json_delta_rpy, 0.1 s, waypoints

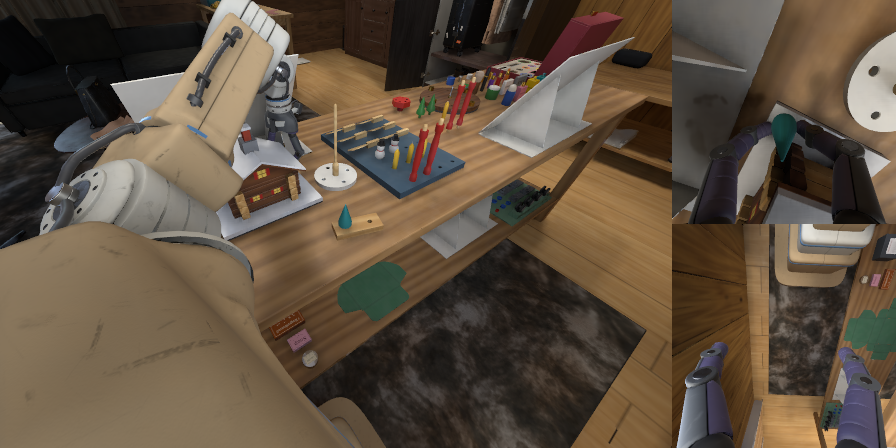R 366 -177 211, 0 0 -100, 0 100 0, 126, tips 0 -74 146, 0 74 147. L 343 684 37, -2 2 -100, 47 -88 -3, 24, tips 0 21 146, 0 -20 146. Base. Head 55 45. Camera 86 69 444, 40 58 -71, 82 -57 0

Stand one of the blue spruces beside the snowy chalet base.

{"right": {"position": {"x": -0.2, "y": -0.3, "z": 0.4}, "rotation": {"roll": 0.1, "pitch": 0.0, "yaw": 0.0}, "index": {"index_x": 0.0, "index_y": -0.1, "index_z": 0.0}}, "left": {"grip": 0.25, "thumb": {"thumb_x": 0.0, "thumb_y": 5.0, "thumb_z": 0.3}, "index": {"index_x": 0.0, "index_y": -5.0, "index_z": 0.1}}, "base": {"forward": -0.2, "left": -0.1, "turn_left": 0.0}, "head": {"pan": -0.8, "tilt": -0.1}}
